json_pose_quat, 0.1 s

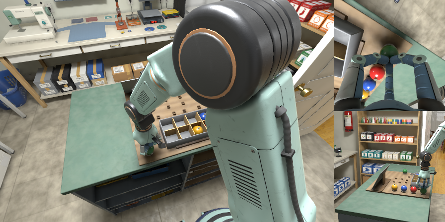R 373 171 927, -1 0 -100, -1 100 0, 5, tips 0 -10 133, 9 5 133, -10 6 133. Base. Camera 45 187 1536, 62 -19 -76, -30 -95 0
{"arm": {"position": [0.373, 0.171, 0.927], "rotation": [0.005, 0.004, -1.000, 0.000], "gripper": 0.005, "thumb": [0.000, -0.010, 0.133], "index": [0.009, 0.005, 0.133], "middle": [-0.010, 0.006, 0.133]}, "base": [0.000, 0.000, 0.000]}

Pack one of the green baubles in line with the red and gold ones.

{"arm": {"position": [0.373, 0.171, 0.931], "gripper": 0.000, "thumb": [0.000, -0.007, 0.130], "index": [0.005, 0.002, 0.129], "middle": [-0.006, 0.004, 0.129]}}
